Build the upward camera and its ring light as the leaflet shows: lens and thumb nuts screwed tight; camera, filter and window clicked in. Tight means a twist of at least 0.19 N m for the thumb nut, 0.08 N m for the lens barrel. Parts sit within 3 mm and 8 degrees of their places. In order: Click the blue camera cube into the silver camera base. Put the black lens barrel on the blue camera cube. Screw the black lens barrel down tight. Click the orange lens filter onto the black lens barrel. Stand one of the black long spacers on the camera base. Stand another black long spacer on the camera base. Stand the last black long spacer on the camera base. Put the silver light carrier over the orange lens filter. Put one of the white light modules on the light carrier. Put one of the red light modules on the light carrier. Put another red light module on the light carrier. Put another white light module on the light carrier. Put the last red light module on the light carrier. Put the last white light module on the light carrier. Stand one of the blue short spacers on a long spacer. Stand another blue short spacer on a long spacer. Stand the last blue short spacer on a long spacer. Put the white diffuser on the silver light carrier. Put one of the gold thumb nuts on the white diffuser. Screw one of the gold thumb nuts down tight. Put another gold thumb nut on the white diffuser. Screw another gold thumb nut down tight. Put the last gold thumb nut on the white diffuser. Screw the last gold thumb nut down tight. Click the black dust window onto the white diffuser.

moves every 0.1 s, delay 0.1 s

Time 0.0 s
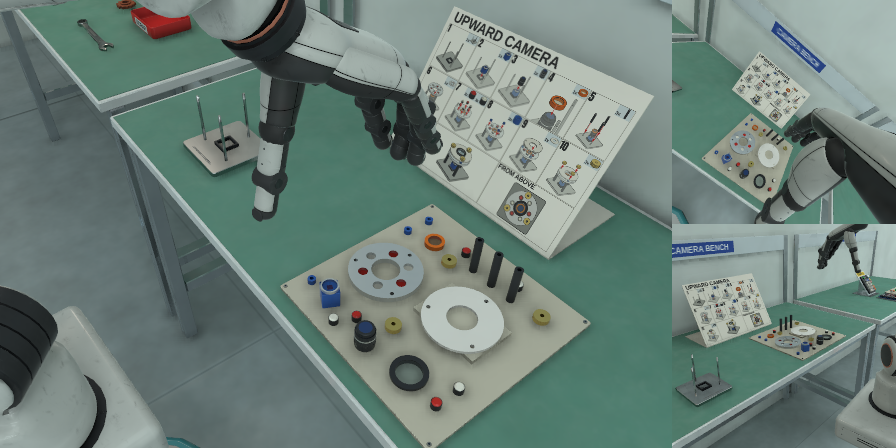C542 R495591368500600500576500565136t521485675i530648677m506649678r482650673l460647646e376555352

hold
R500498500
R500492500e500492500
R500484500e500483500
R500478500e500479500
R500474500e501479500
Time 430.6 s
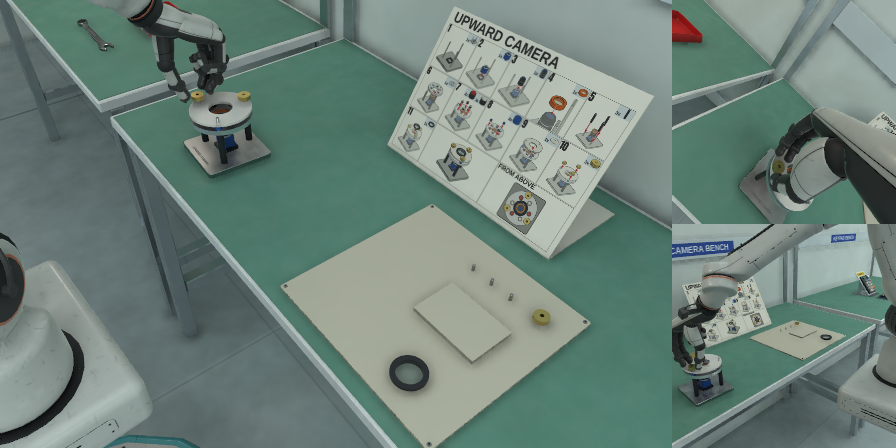C542 R429647507500600498559501581030t521541677i533592678m508592678r486557593l469557583e402535388

R502498499501478501500
R501499498501482501500l501499501
R501499498501485500500
R501499499501486500500
R501499499501487501500l500500501
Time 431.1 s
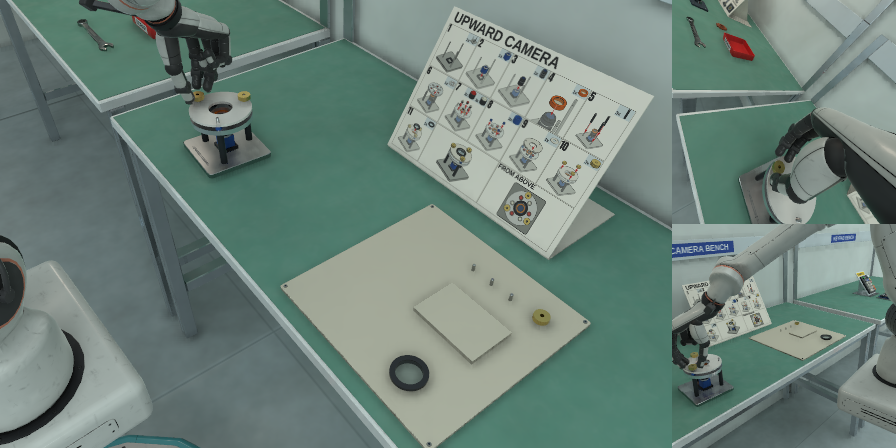C542 R429647507501600499529500596030t521541677i533592678m508592678r486557594l470555584e405534386

R501499498501488501500
R501499499500487501500
R500499499500486501500
R500499499500486501500
R501499499500484500500
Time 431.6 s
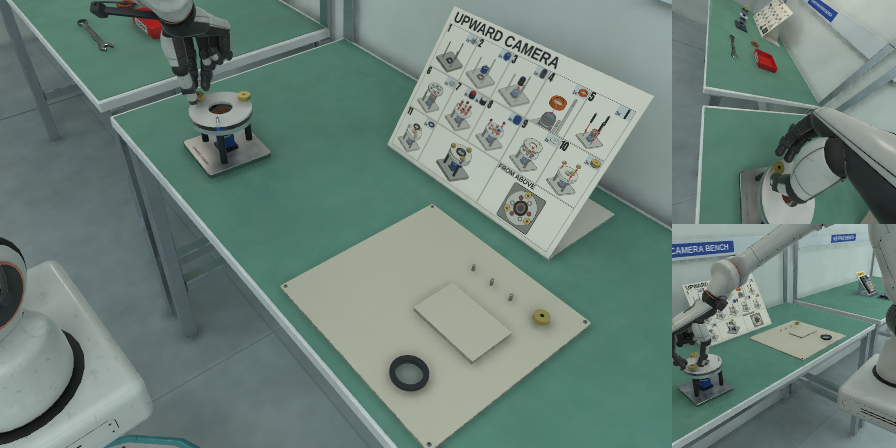C542 R429647507501600499504501600030t521541677i533592678m508592678r486557594l470556585e408535387

R500499499500482500500
R500499499500479501500
R501499499500475501500
R501499498500471501500
R501500498500467502500
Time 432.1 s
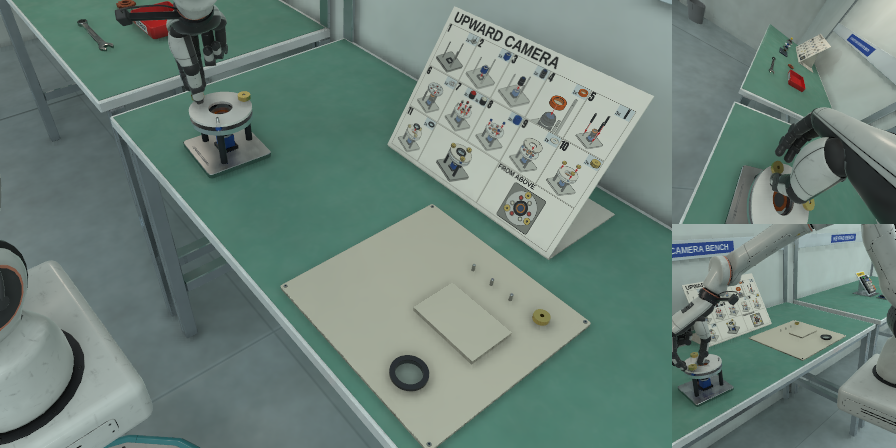C542 R429647507502600500461501592030t521541677i533592678m508592678r486557594l470556585e413538392

R501500499500463502500
R501500499499460501500
R501500499499459501500
R501500499499458502500
R501501498498458501500
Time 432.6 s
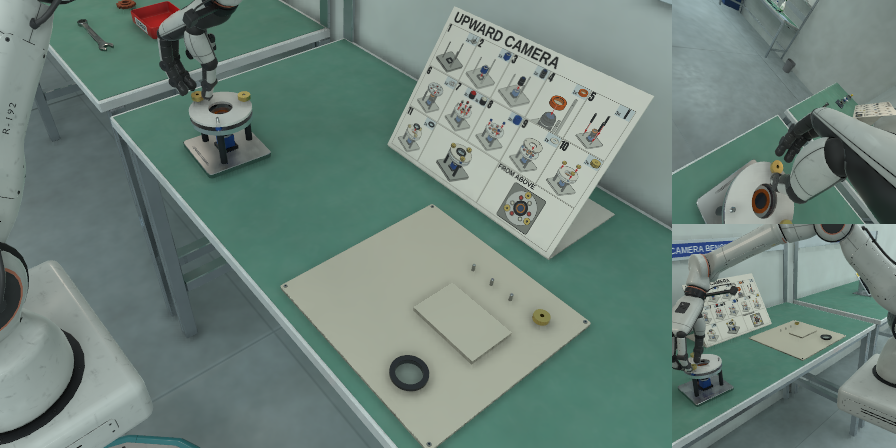C542 R429647508501600502408500539030t521541677i533592678m508592678r486557594l470556585e422553409

R500503498498461500500
R499504499498462500500
R500504498497469500500
R500503498497484500500
hold
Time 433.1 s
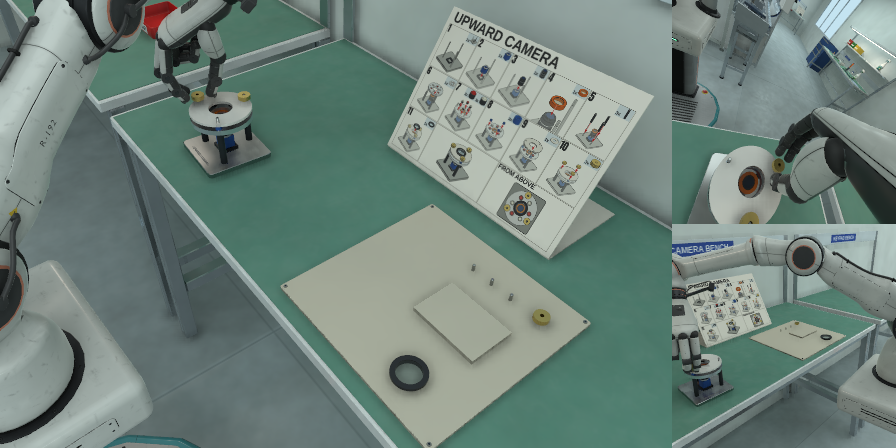C542 R430648508500600502402500481030t521541677i533592678m508592678r486557594l470556585e425573423

R499500498498499500500
hold
R500499498
Rt500504500i501498500m501497500
R501499498t500505500i501497500m501496500
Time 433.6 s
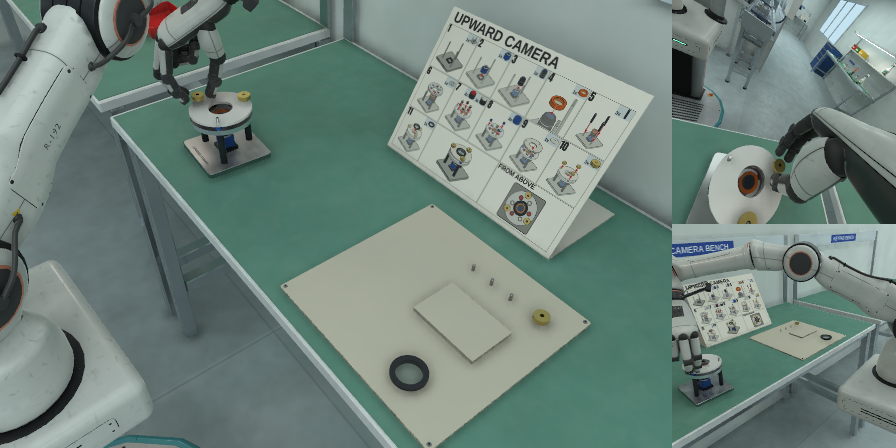C542 R430648508500600500402500480028t521542677i533592678m509591678r486557594l470556585e425575424

Rt500505500i500497500m500496500
R500499498t500505500i500496500m500495500
R500499498500504500500t500499500
R499499498500518500500i500496500m500495500
R499498498500530500500i500496501m499500500
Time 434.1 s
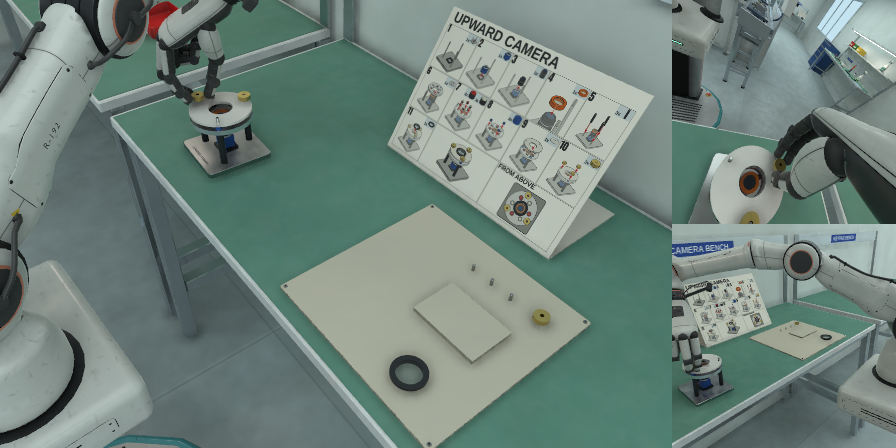C542 R430649508500600499400500491020t521545677i534586678m509585678r486557594l470556585e425571422

R500497498501537500500m500501500
R501497498502540500500t501501500i500495500
R501497497502541499500t501505499i499498499m500497499l501500499
R500497498502543499500t501510498i499496498m500495498r500500497l501500497
R500497498503543499500t501513496i498494497m500493497r500500496l501500496
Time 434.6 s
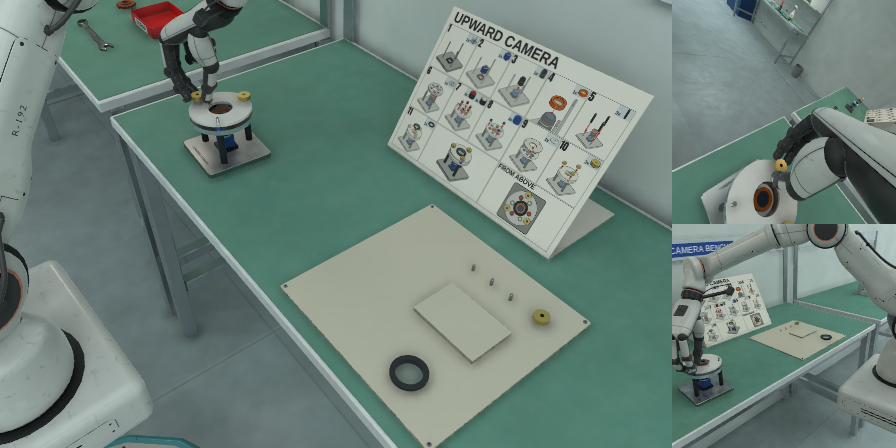C542 R429649507500600497421502561017t521546677i534583678m509585678r486557593l470556584e421549405

R500497498503541499500r500500496l501501496
R500496499503538499500m499493498r500500496l501501496
R500496499502534499500t501511497r500500496l501501496
R500496499502530498500r500501496
R499496499501524498500r500501496l500501497
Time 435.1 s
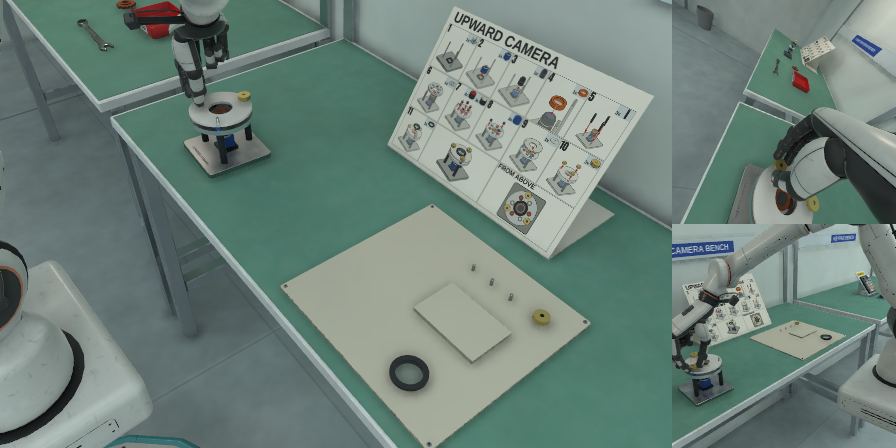C542 R429649507499600499479501598016t521547676i534583678m509585678r486557586l470557577e412537391

R500496499501520498500
R500497499501518498500r499501496l500501497
R500497498501516499500
R500497498500515499500t500512497m500494497r499502498l500501498
R500497499500513499500
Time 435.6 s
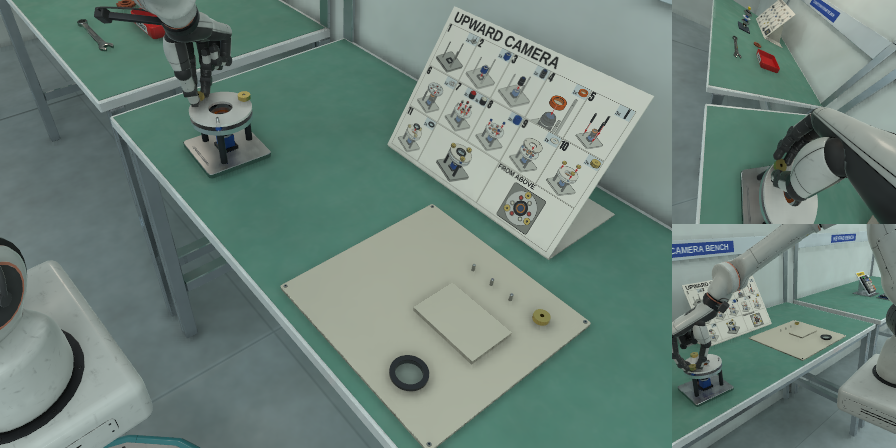C542 R429649507499600499513501599016t522547676i534583678m509585678r486559581l469559573e407535387

R500497499500513499500t500511497r500502499l500501499
R500497498500513499500
R500497498500513499500
R501497499500513499500
R501496499500515499500
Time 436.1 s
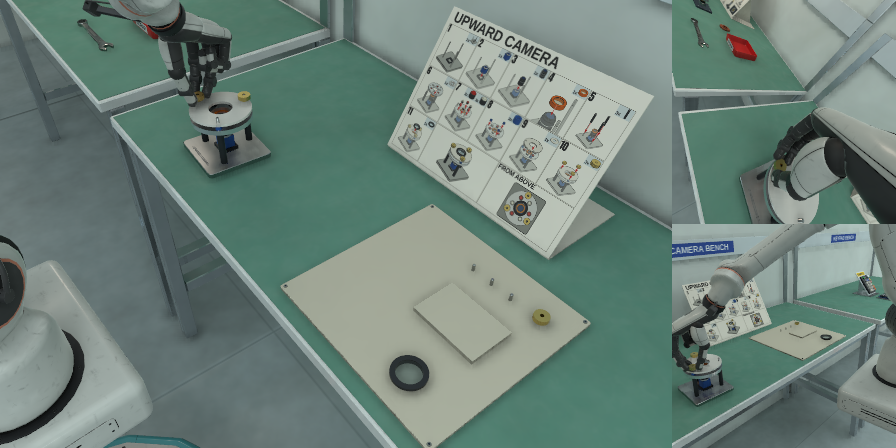C542 R429649507500600499537501593016t521547676i534583678m509585678r486560580l469560572e405534387

R501496499500518500500
R500496499500522499500
R500496498500527499500
R499496498500533499500
R498497498500539499500
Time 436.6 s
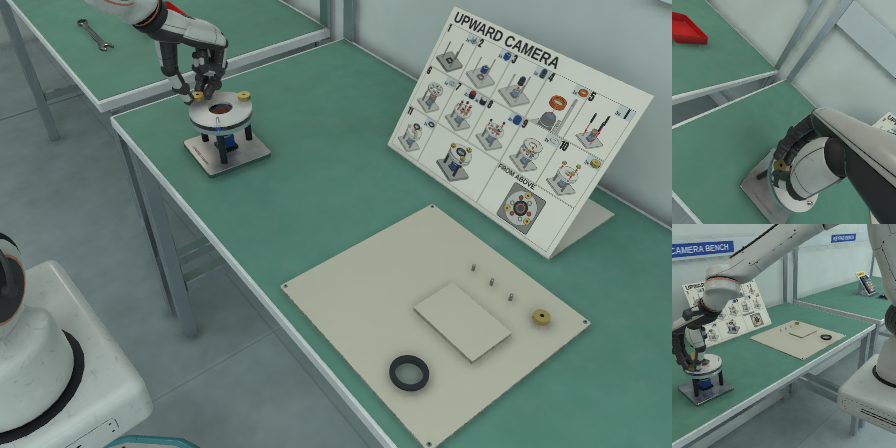C542 R429649507499600500575501566016t521547676i534583678m509585678r486560580l469560572e401536391

R498498498499542499500
R497499498499543499500
R497499499499543499500
R498500499498543499500
R498500499498543500500t500510497i499494498m500492496r499501499
